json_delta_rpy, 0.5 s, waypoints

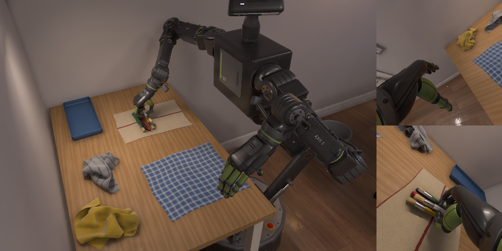R 386 -292 813, 1 0 -100, 100 5 1, 3, tips 17 31 106, 20 54 109, 6 45 63, -10 43 56, -22 42 50. L 337 456 1065, 0 0 -100, -100 0 0, 96, tips 15 12 123, 21 -106 124, 4 -106 125, -13 -107 122, -28 -104 102. Base. Camera 677 915 1672, -31 -73 -60, -91 42 -4

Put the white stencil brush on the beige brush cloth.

{"right": {"position": {"x": 0.3, "y": 0.8, "z": -1.3}, "rotation": {"roll": -0.1, "pitch": 0.1, "yaw": 0.0}, "grip": 0.00, "thumb": {"thumb_x": -0.2, "thumb_y": 1.7, "thumb_z": -1.4}, "index": {"index_x": 0.8, "index_y": -6.3, "index_z": -3.6}, "middle": {"middle_x": 0.0, "middle_y": 0.0, "middle_z": -0.1}, "ring": {"ring_x": -0.1, "ring_y": 0.2, "ring_z": -0.2}, "little": {"little_x": 0.8, "little_y": -0.8, "little_z": 0.7}}, "left": {"position": {"x": 0.0, "y": 0.1, "z": 0.0}, "rotation": {"roll": 0.0, "pitch": 0.1, "yaw": 0.0}}}
